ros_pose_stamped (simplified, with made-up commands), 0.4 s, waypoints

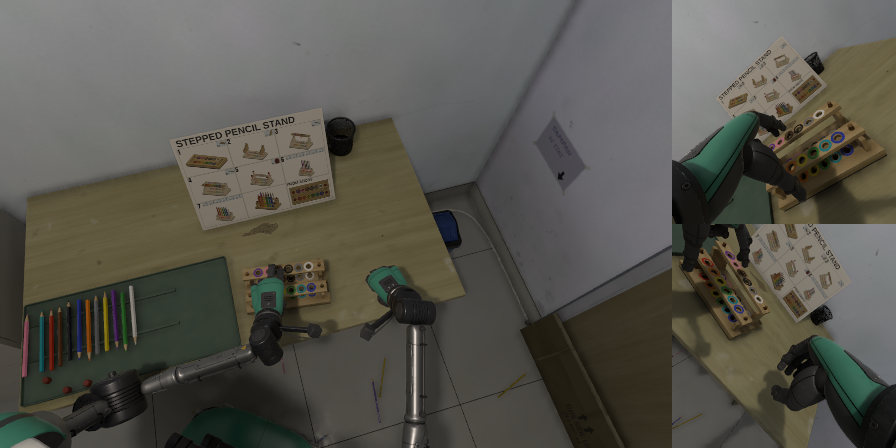R 607 -220 899, 10 -7 -99, 62 78 1, 24, tips 15 27 124, 21 66 125, 4 66 126, -13 67 122, -28 69 110. L 526 20 874, 29 14 -95, -84 -43 -32, 91, tips 15 8 124, 24 -99 126, 6 -97 125, -10 -41 66, -22 -39 60. Base. Camera 271 -228 1937, 41 16 -90, 37 -93 1
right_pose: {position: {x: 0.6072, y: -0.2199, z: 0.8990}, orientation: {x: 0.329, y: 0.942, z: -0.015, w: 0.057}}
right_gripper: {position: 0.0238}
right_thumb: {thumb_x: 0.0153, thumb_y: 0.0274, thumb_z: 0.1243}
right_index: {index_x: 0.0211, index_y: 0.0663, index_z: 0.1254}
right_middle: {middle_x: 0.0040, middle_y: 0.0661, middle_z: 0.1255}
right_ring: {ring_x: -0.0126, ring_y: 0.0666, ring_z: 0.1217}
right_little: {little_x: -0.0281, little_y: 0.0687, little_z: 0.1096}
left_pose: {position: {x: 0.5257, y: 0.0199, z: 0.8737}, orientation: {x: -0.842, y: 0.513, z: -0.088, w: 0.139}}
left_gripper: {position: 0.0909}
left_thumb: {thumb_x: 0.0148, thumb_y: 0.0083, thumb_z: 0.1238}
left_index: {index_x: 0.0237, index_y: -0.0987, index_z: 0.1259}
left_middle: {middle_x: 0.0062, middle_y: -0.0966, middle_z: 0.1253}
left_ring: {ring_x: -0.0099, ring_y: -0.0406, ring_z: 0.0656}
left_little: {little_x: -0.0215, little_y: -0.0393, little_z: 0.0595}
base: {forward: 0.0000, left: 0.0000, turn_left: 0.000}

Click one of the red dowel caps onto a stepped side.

right_pose: {position: {x: 0.6068, y: -0.2191, z: 0.8995}, orientation: {x: 0.329, y: 0.942, z: -0.016, w: 0.058}}
right_gripper: {position: 0.0240}
right_thumb: {thumb_x: 0.0156, thumb_y: 0.0275, thumb_z: 0.1242}
right_index: {index_x: 0.0212, index_y: 0.0664, index_z: 0.1254}
right_ring: {ring_x: -0.0125, ring_y: 0.0658, ring_z: 0.1218}
right_little: {little_x: -0.0280, little_y: 0.0688, little_z: 0.1096}
left_pose: {position: {x: 0.4465, y: 0.0947, z: 0.8565}, orientation: {x: -0.796, y: 0.604, z: -0.035, w: -0.029}}
left_gripper: {position: 0.0623}
left_thumb: {thumb_x: 0.0149, thumb_y: -0.0045, thumb_z: 0.1244}
left_index: {index_x: 0.0238, index_y: -0.0802, index_z: 0.1256}
left_middle: {middle_x: 0.0063, middle_y: -0.0780, middle_z: 0.1253}
left_ring: {ring_x: -0.0099, ring_y: -0.0406, ring_z: 0.0653}
left_little: {little_x: -0.0211, little_y: -0.0394, little_z: 0.0592}
